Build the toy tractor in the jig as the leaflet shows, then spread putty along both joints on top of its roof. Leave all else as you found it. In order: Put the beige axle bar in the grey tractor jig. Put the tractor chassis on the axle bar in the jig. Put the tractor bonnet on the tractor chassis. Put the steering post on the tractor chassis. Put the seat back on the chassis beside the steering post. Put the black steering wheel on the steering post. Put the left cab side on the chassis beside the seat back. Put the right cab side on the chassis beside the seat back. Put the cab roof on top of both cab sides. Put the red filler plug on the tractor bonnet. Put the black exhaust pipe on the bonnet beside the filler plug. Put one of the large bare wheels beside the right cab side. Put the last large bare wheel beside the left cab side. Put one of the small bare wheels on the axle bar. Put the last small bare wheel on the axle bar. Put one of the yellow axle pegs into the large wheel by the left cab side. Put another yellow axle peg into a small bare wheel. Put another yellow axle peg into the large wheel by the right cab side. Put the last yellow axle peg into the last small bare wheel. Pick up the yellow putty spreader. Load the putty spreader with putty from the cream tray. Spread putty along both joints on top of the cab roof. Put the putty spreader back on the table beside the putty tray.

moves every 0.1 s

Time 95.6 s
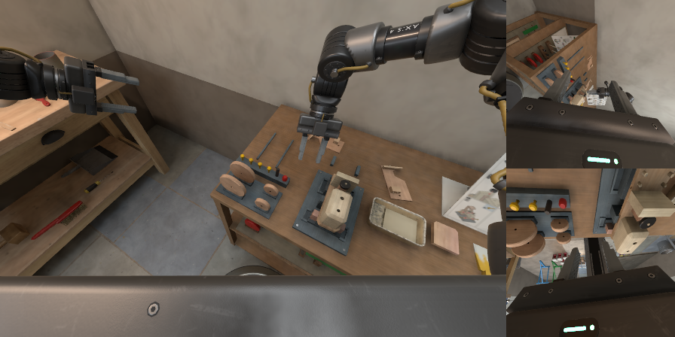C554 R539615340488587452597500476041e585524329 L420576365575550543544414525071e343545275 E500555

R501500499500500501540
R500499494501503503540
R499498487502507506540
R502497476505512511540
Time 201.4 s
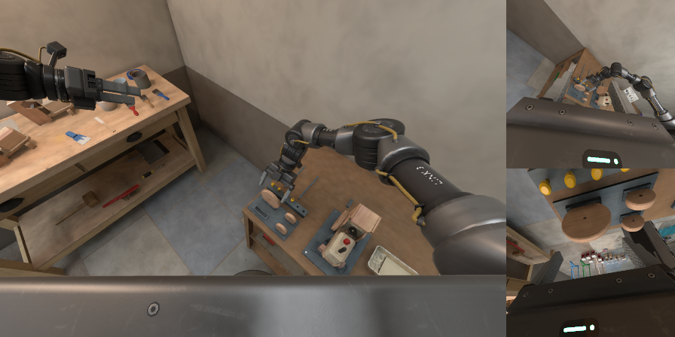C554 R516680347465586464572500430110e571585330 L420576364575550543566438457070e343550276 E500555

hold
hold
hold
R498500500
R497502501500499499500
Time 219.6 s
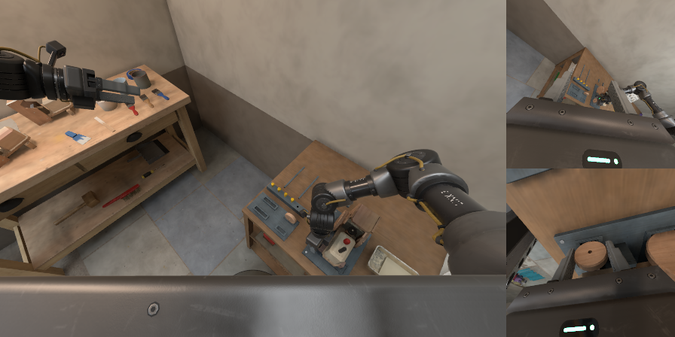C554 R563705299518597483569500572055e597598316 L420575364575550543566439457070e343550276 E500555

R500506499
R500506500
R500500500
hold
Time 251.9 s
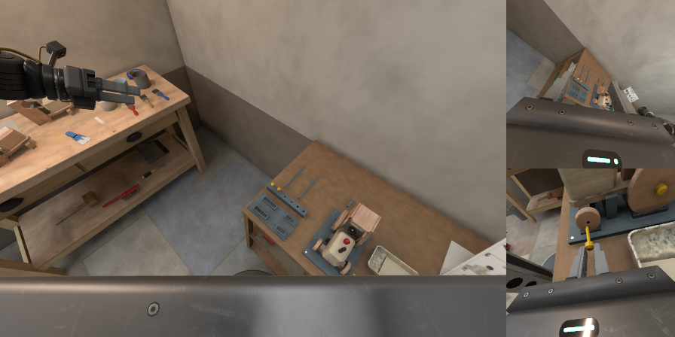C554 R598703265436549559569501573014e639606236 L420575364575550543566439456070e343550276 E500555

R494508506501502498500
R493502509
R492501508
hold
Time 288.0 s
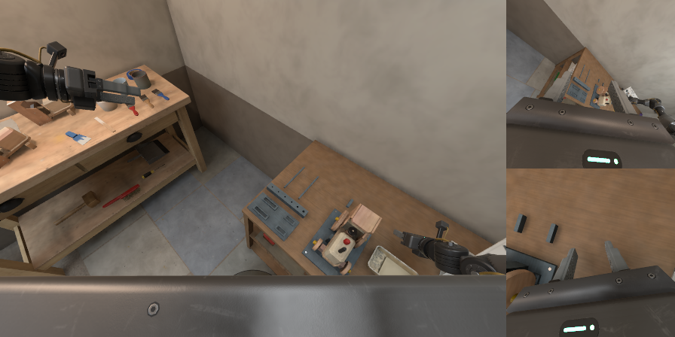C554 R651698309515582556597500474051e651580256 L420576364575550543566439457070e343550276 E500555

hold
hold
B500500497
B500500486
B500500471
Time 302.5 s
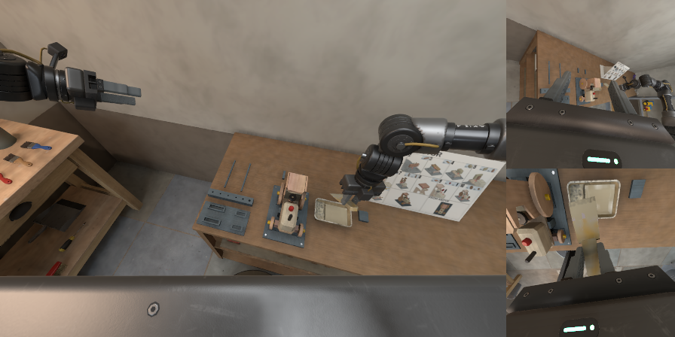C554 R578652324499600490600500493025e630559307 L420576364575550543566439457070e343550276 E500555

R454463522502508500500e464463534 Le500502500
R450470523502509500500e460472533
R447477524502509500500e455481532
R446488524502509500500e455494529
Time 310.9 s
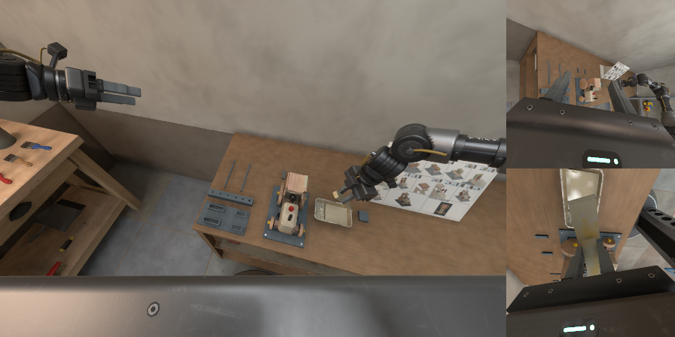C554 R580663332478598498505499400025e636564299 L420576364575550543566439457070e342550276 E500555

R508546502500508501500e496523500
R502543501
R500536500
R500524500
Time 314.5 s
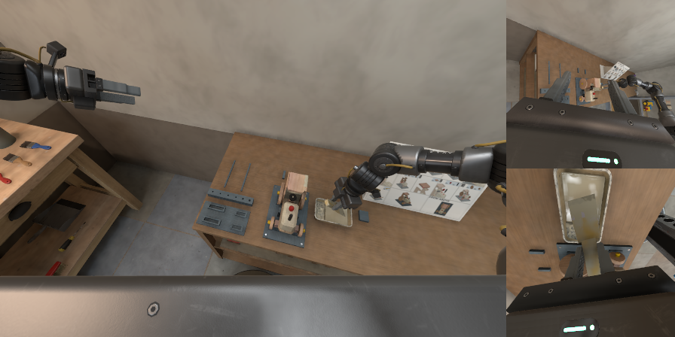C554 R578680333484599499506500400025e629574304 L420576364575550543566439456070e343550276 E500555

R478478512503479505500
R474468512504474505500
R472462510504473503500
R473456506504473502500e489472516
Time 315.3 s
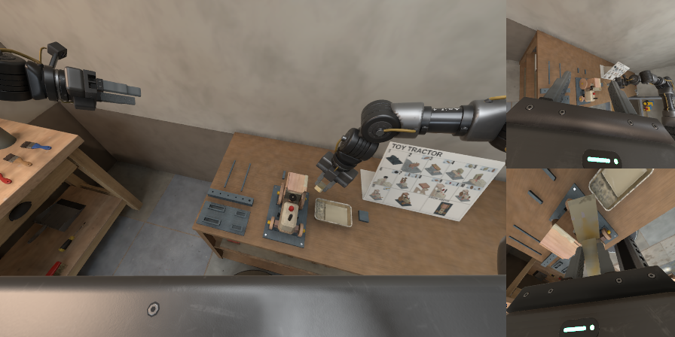C554 R557648337483598495573510432025e620555316 L420576364575550543566439457070e343550276 E500555

R472466489502473494500
R471476485502473494500
R470486483501474494500
R473495485500479495500
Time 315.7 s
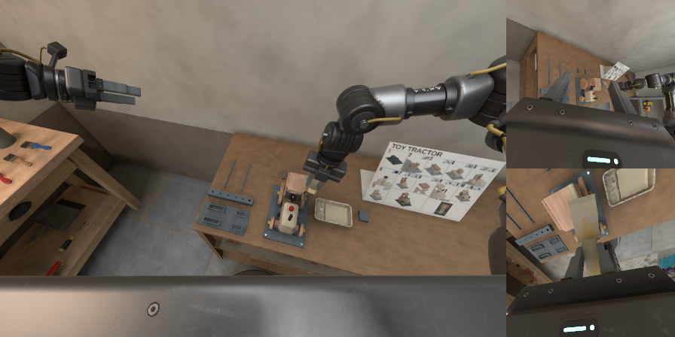C554 R545639331493600494593504463025e607547324 L420576364575550543566439457070e343550276 E500555

R478500488500484497500
R487505492500491498500
R496507496
R500510499e498504502
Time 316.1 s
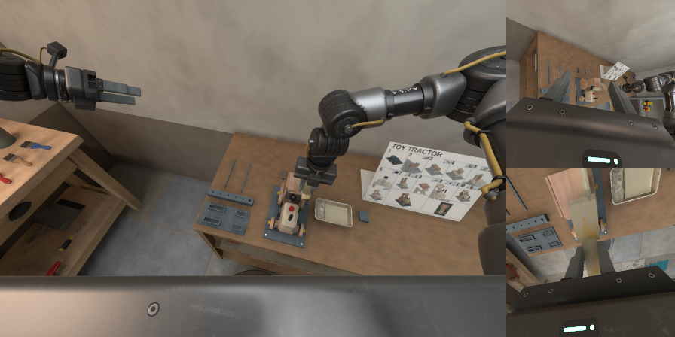C554 R541641328497600493596501473025e598547329 L420576364575550543566438457070e343550276 E500555

R501511500500500501500
R501508500
R500503500
hold
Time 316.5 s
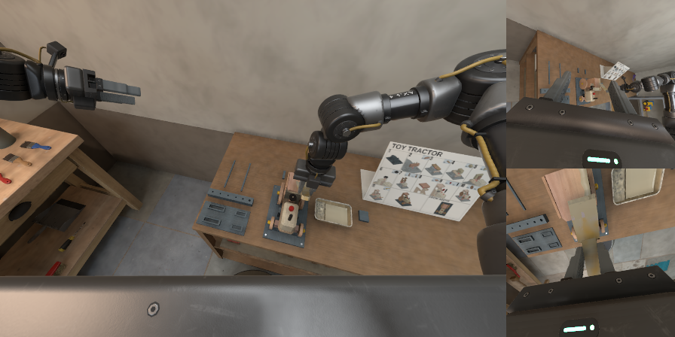C554 R541643328496600493596502474025e598549329 L420576364575550543566439457070e343550276 E500555

hold
hold
R501502501497499500500
R502504503494499501500
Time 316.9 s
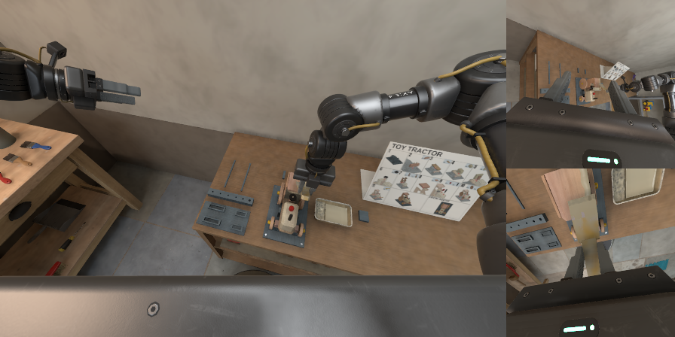C554 R541644329496599490597501474025e598549329 L420576364575550543566439456070e343550276 E500555

R502504503493500501500
R501503500495500501500
R499502495497500501500
R497502490
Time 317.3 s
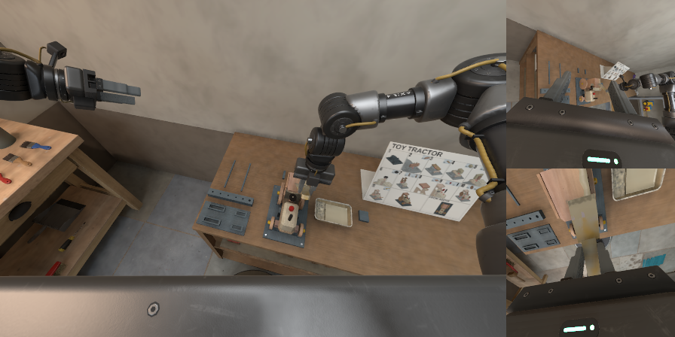C554 R541645329495599485597501474025e598550329 L420576364575550543566439457070e343550276 E500555

R497502487497500501500
R497501487
R497502486
R497502488
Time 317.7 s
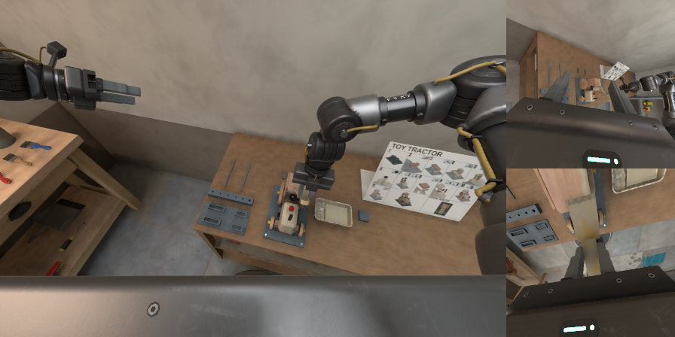C554 R539645324495599484597501474025e598551329 L420576364575550543566439457070e343550276 E500555

R500502496
R502501505
R504501511
R504502513
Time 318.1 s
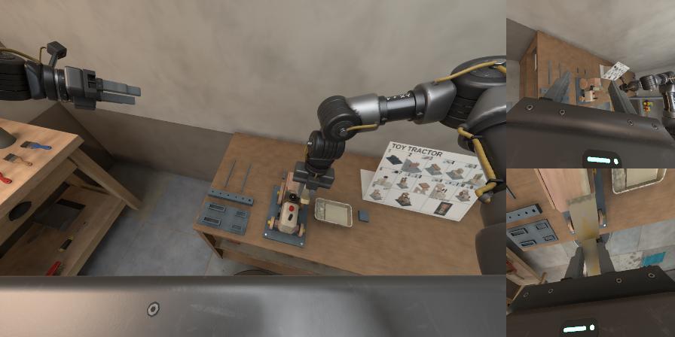C554 R540645326495598483597501474025e598551329 L420576364575550543566439456070e343550276 E500555

R504502513
R504502511499500501500
R502502503
R499502493
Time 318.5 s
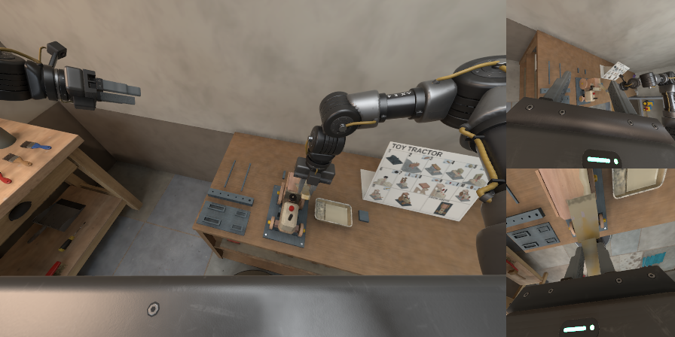C554 R541645329494598484597502474025e599551328 L420576364575550543566439456070e343550276 E500555

R497502486498500500500
R496502483
R496502483
R496501484e498499501
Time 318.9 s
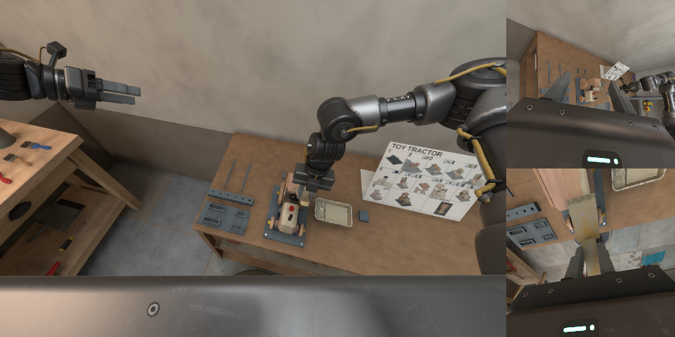C554 R539645324495598483597501474025e598552329 L420576364575550543566439457070e343550276 E500555

R497496487500500500500e499495502
R498491490502500500500
R499492495
hold
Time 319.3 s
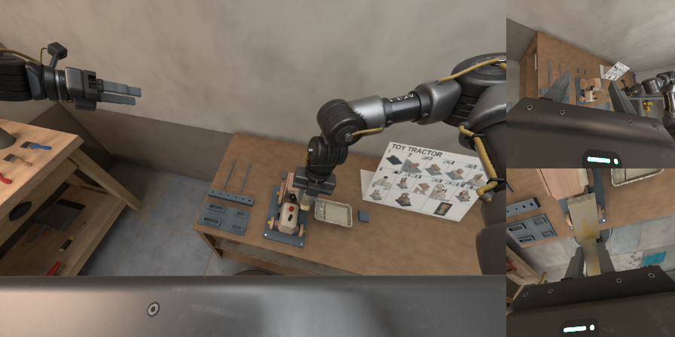C554 R538643319494599484597501474025e598550329 L420576364575550543566439457070e343550276 E500555

hold
hold
hold
R500497501
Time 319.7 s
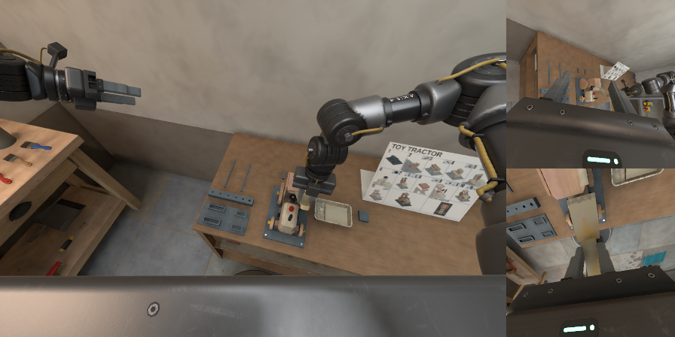C554 R538643319494599484597501474025e598550329 L420576364575550543566439457070e343550276 E500555

R499495504
R496495516501500499500
R492497530502500498500
R489498543502500497500
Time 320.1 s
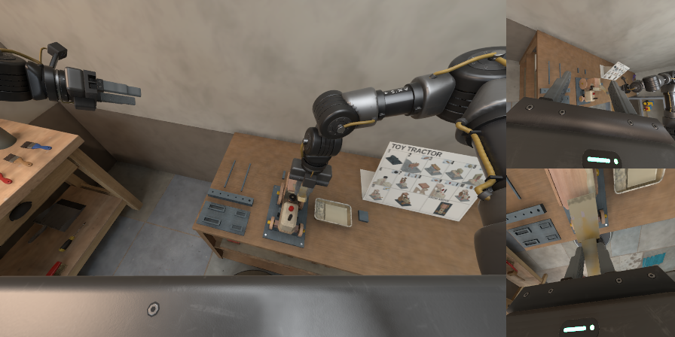C554 R536641328496599486597500474025e595548330 L420576364575550543566439456070e343550276 E500555

R488498548503500497500
R491500540
R494502527502500498500
R498506512
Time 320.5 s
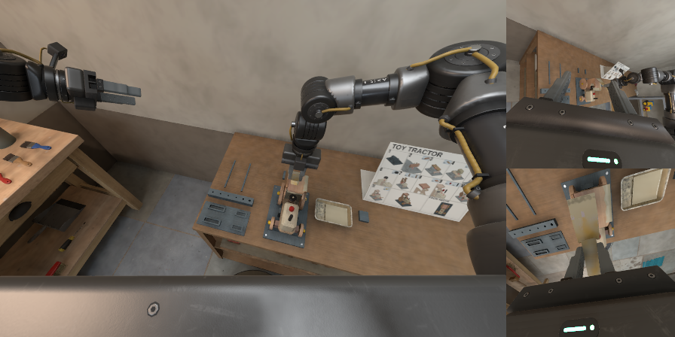C554 R533641342499599488597497474025e587547332 L420576364575550543566438457070e343550275 E500555

R499508504
R501507500
hold
hold
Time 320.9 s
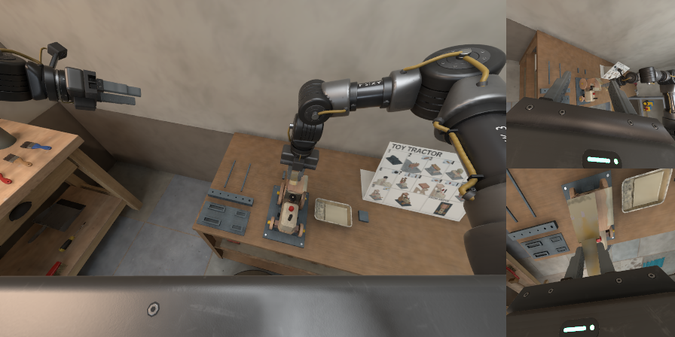C554 R533644342500599488597497474025e585549333 L420576364575550543566439457070e343550276 E500555

hold
hold
R500501500498501501500
R501503501495501503500
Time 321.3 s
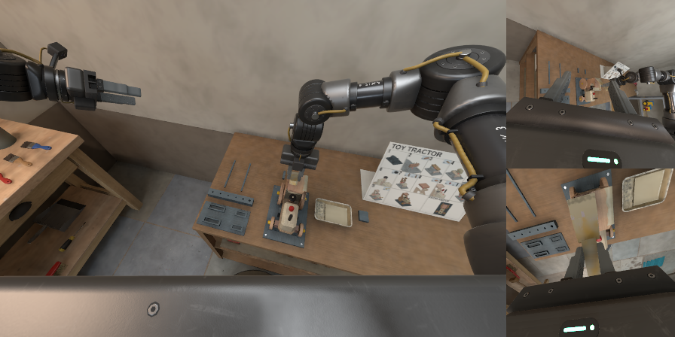C554 R533644343499599486596498474025e585549333 L420576364575550543566439456070e343550276 E500555

R501504502494501503500
R501504500495500502500
R499502494
R497501488498500500500e500499501
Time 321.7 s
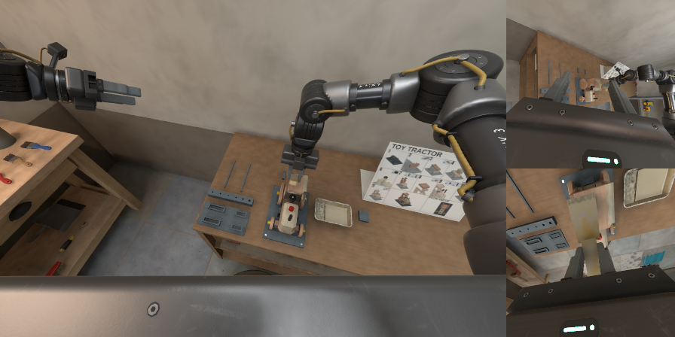C554 R533645342496598482596499474025e586551333 L420576364575550543566439457070e343550276 E500555

R496501484
R496501483
R496501484
R497501485
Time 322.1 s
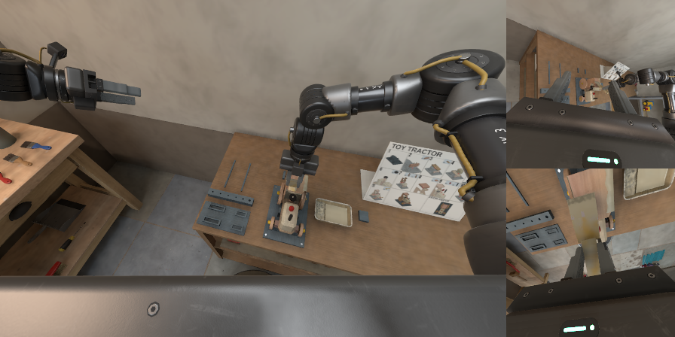C554 R531645336496598481596498473025e586551333 L420576364575550543566438457070e343550276 E500555

R496501484
R496501483498500500500
R496501483
R496502484
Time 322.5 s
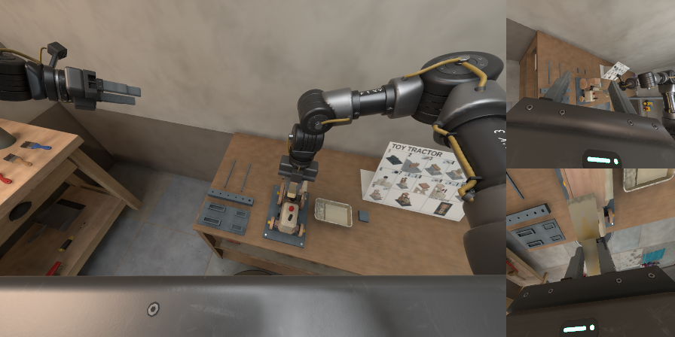C554 R530645330496598481596498473025e587551333 L420576364575550543566439456070e343550276 E500555

R496502484
R496502485
R499502495
R502502505498500501500
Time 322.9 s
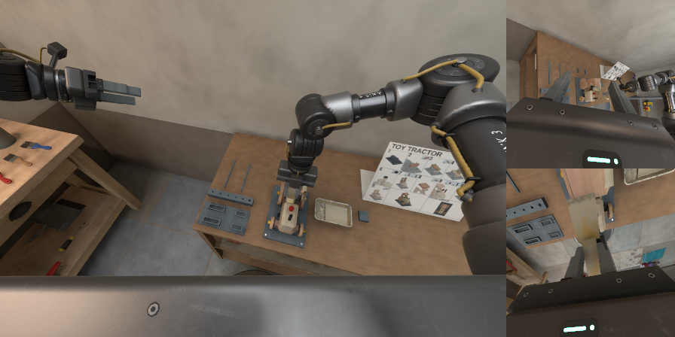C554 R529645327496598480596498474025e586552333 L420576364575550543566439456070e343550276 E500555

R504502513
R505502514498500500500
R505502514
R505502514
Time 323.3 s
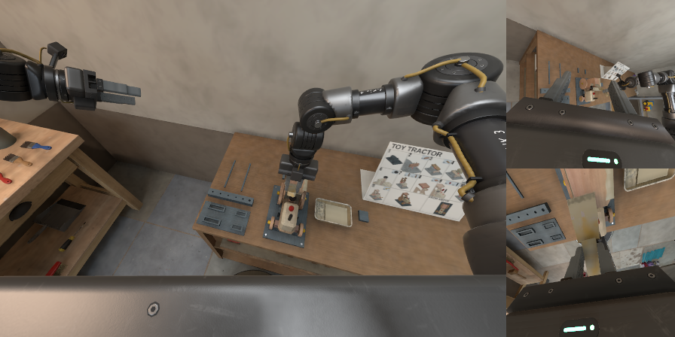C554 R530644332496598479596499474025e587552333 L420576364575550543566439456070e343550276 E500555

R505502514499500500500
R505502514
R505503514499500500500
R504503514
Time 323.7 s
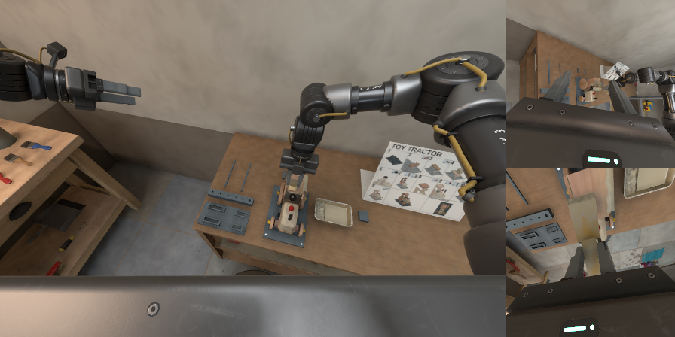C554 R532644338495598479596499474025e587551333 L420576364575550543566439456070e343550276 E500555

R504502515
R505502515
R505502515
R504502512499500500500
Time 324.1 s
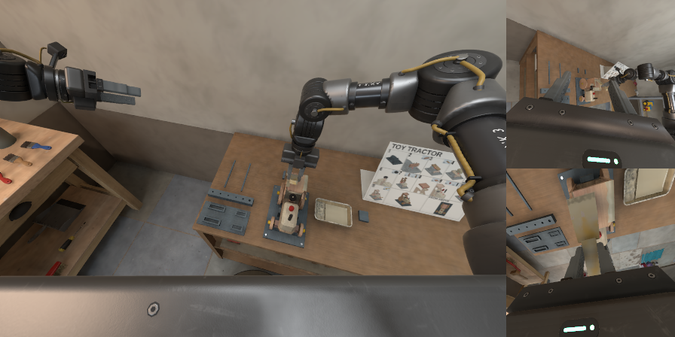C554 R533644342495598478596499474025e586551333 L420576364575550543566439457070e343550276 E500555

R502503503
R499503493e500499501
R497503486498500500500
R497502484
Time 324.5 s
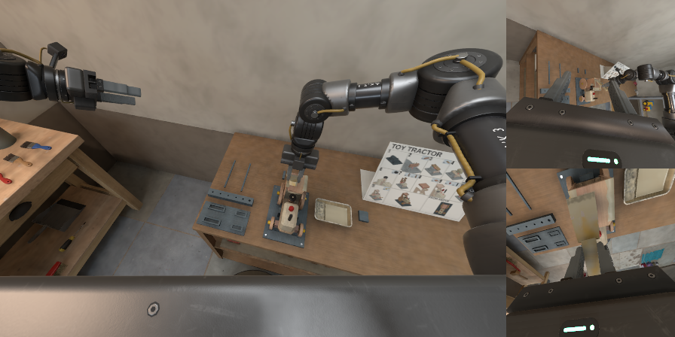C554 R532645341495598478596499474025e586550333 L420576364575550543566439456070e343550276 E500555

R496502483
R496501483
R496501483
R497502484
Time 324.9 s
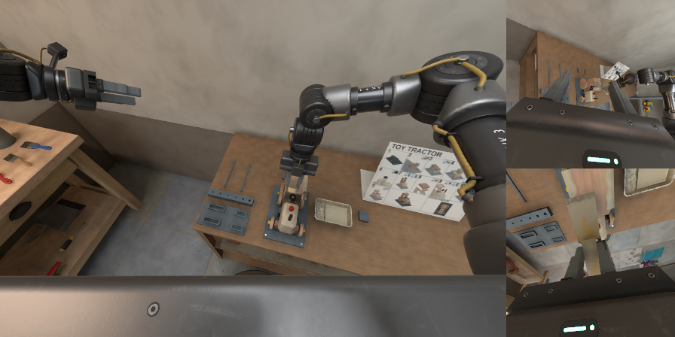C554 R531645335495597478596499474025e586551333 L420576364575550543566439457070e343550276 E500555

R497502484498500500500
R496502483
R496502483
R496502483
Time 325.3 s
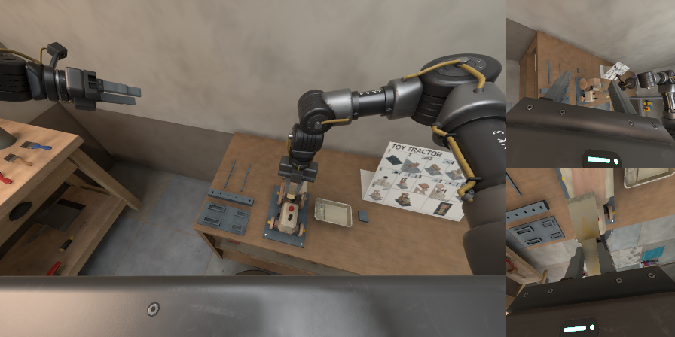C554 R529645329496597478596499474025e587552333 L420576364575550543566439456070e343550276 E500555

R496502483
R496501484
R497496487500500500500
R498491490501500500500
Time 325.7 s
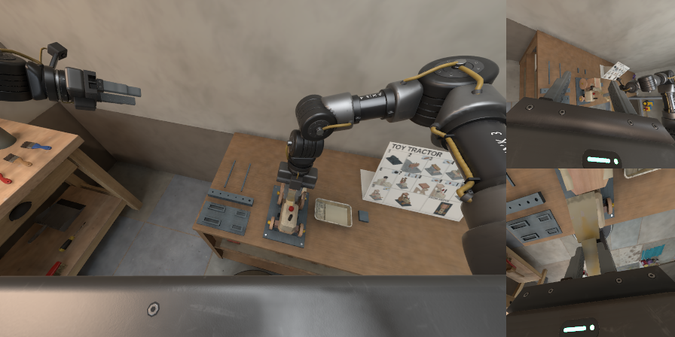C554 R528644323495597478596498474025e587553333 L420576364575550543566438457070e343550276 E500555

R499492495502500499500
R500496498
R500499499500500500500
R500500500
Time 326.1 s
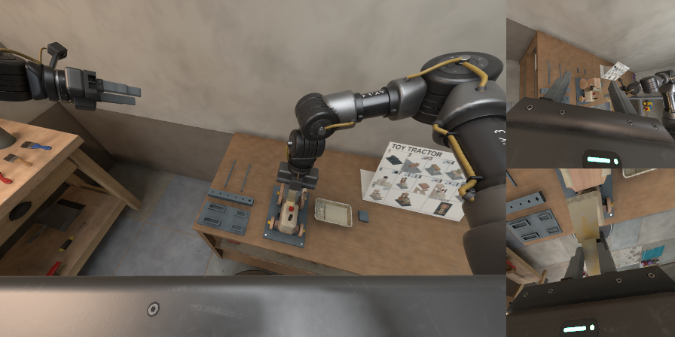C554 R528642322496598479596498473025e586551333 L420576364575550543566438457070e343550276 E500555

hold
R500497500
R500492500
R506489498501500500500
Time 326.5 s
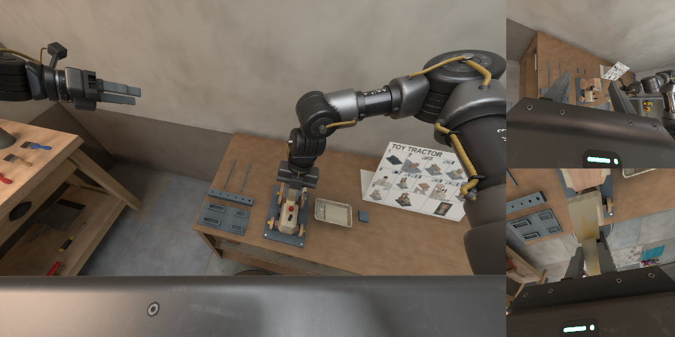C554 R528640322496598479596498474025e587551333 L420576364575550543566439457070e343550276 E500555

R516492496502499500500
R532497493505498500500e529491490
R549503491508498500500
R561511490510497501500
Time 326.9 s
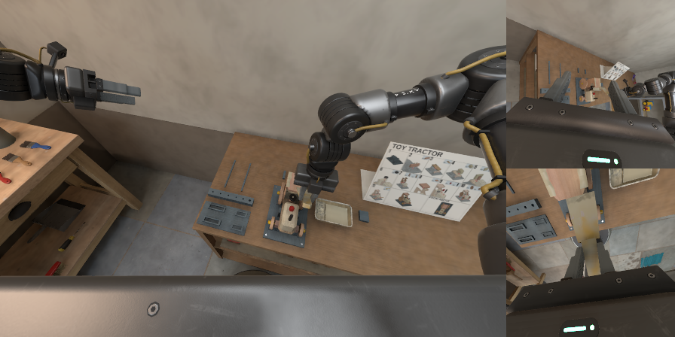C554 R542639319496599487597501476025e598547328 L420576364575550543566438457070e343550276 E500555

R563519491511497501500
R560528493511497501500
R556533495510498501500
R553536496510498501500
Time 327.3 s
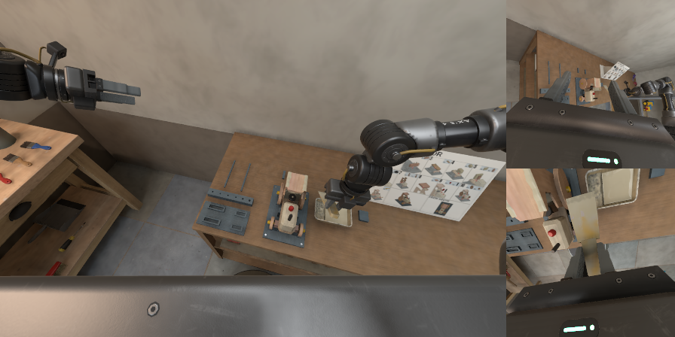C554 R565651317494600501598506480025e621555314 L420576364575550543566439456070e343550276 E500555

R552539497510499501500e549525449
R552541497510500500500e545524446
R553543497509500500500e540521444
R552542496509500500500e533517445
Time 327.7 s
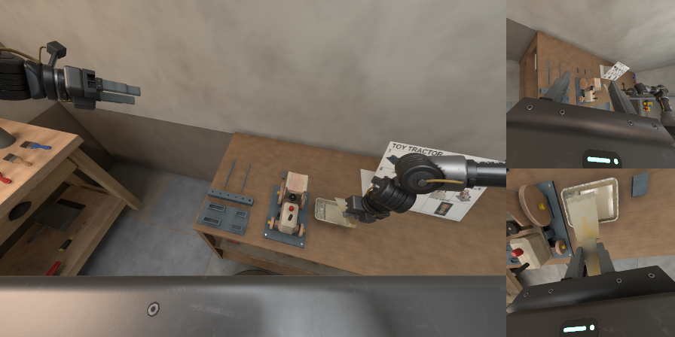C554 R586668316494599513598508482025e639565293 L420576364575550543566439456070e343550276 E500555

R551542497509501500500
R552541497509502499500
R553541497509502498500
R554540496510502497500
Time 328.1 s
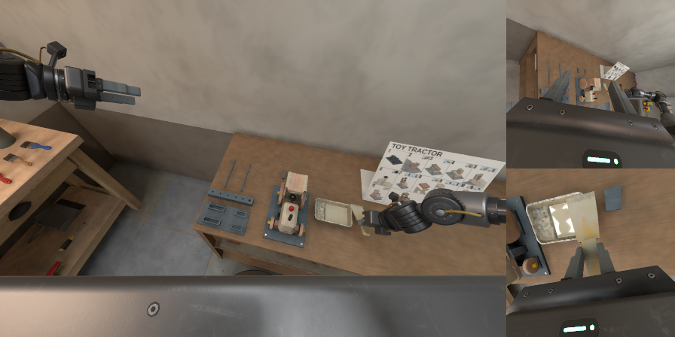C554 R608685314497597524598508480025e648571275 L420576364575550543566439457070e343550276 E500555

R553537496510502497500
R555535496510502496500
R557533496510503496500
R558531495510503495500
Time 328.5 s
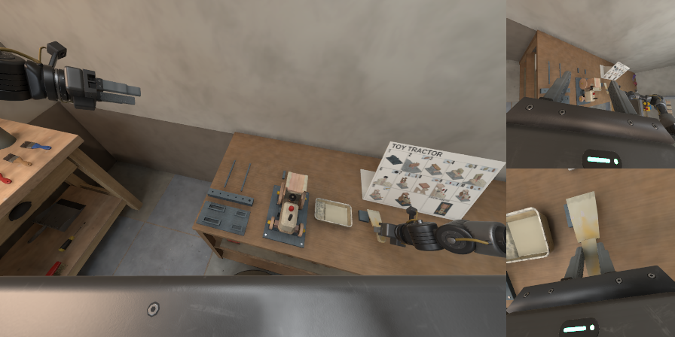C554 R631699311504593537597505478025e649576267 L420576364575550543566439457070e343550276 E500555

R557527495510503494500
R550522495510503494500
R536515497508502495500
R520512499505501497500
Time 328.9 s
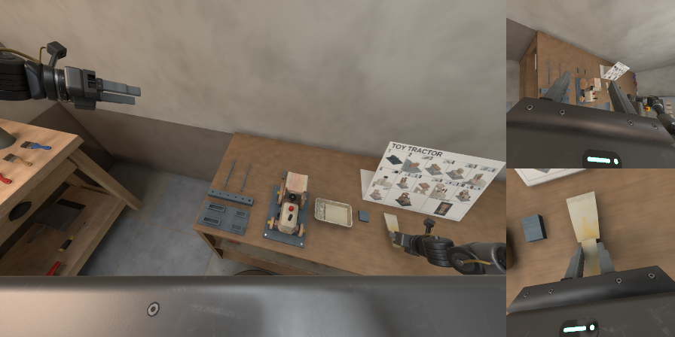C554 R649706309512588546597500475025e648583264 L420576364575550543566439457070e343550276 E500555

R507512501
R500510501
hold
R499502501
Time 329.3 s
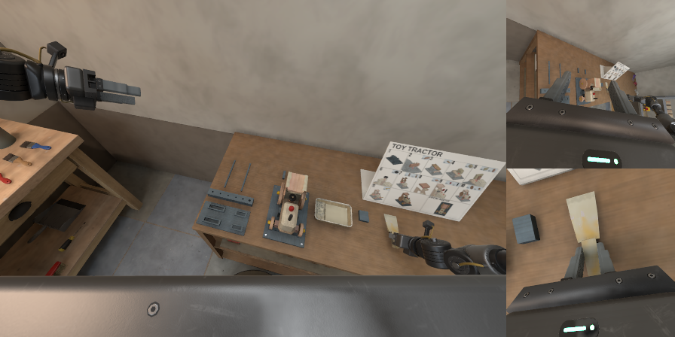C554 R650710309513587547597500475025e646587265 L420576364575550543566439457070e343550276 E500555

hold
hold
hold
R499502500
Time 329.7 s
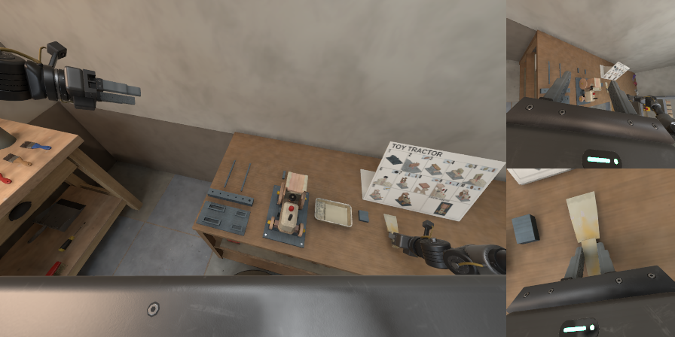C554 R650710309513587547597500475025e646587265 L420576364575550543566439457070e343550276 E500555

R500504500
R500506500501501500500
R500506500
R500500500500500500500
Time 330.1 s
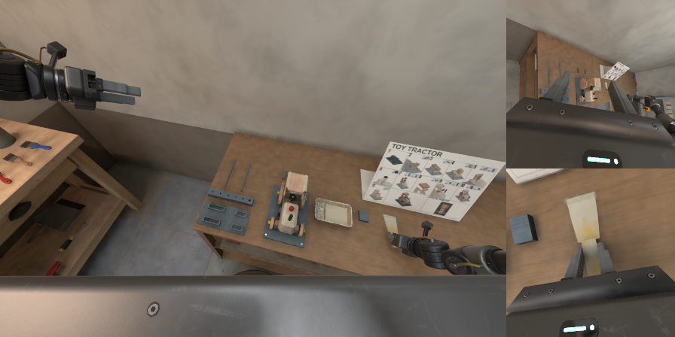C554 R651711310513587548597500474025e646589265 L420576364575550543566438456070e343550276 E500555

hold
hold
hold
hold
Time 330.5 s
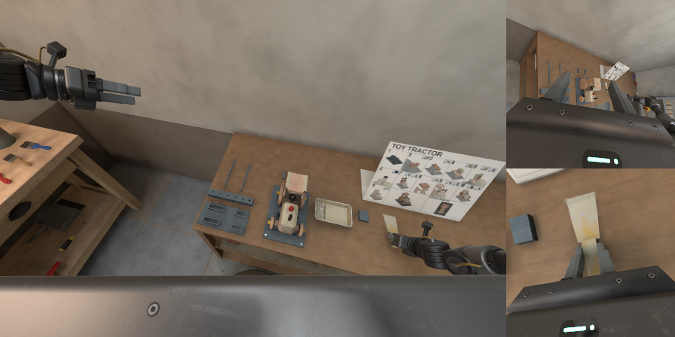C554 R650711309513587548597500474025e646588265 L420576364575550543566439457070e343550276 E500555

hold
R499500500500500500513
hold
hold
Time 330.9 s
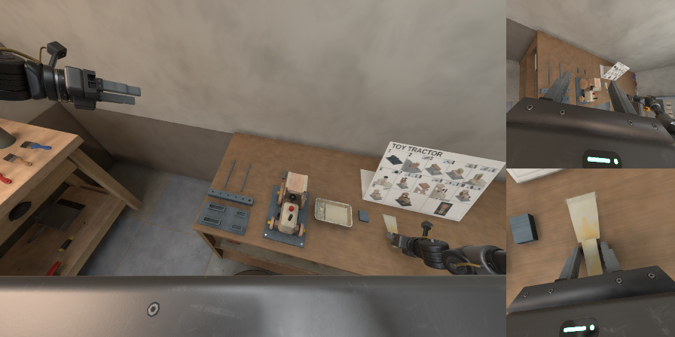C554 R650711309513587548597500474038e646588265 L420576364575550543566439457070e343550276 E500555

hold
R500498500
R500493500
R500487500
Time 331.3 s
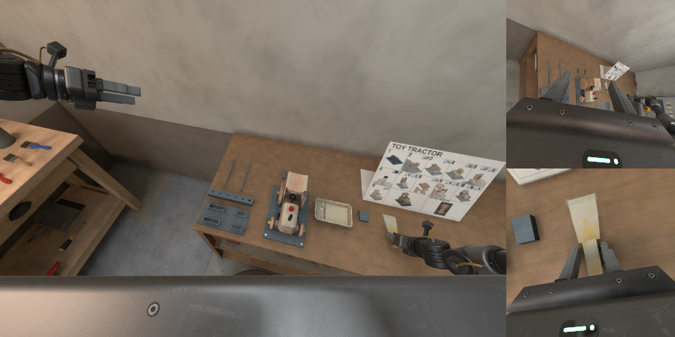C554 R650709309513587548597500474038e646588265 L420576364575550543566439457070e343550276 E500555

R500481499
R499477496
R498472491
R496469484
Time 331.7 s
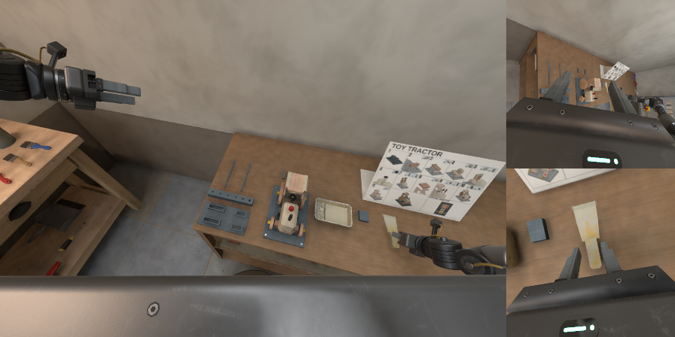C554 R649700307513587548597500474038e650579261 L420576364575550543566439457070e343550276 E500555

R495463478
R494460475
R495465478
R496477486
